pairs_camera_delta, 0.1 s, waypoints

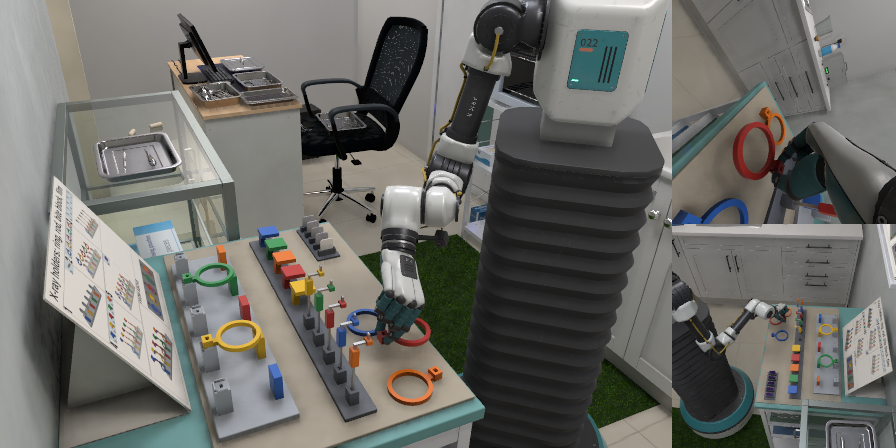R 85 186 971, -44 87 24, 38 42 -82, 5, tips 15 32 125, 17 60 126, 6 44 64, -10 41 57, -21 41 52. Base. Camera 686, -1 -88 -48

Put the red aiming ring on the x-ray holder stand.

position x=+3 y=-8 z=-3 rotation rx=+0.1 ry=+0.1 rz=-0.1 grip=-5 thumb thumb_x=+2 thumb_y=+15 thumb_z=-5 index index_x=+1 index_y=-15 index_z=-6 middle middle_x=+0 middle_y=+1 middle_z=-2 ring ring_x=+0 ring_y=+0 ring_z=+0 little little_x=+0 little_y=+1 little_z=-1 | base forward=+0 left=+0 turn_left=+0.0
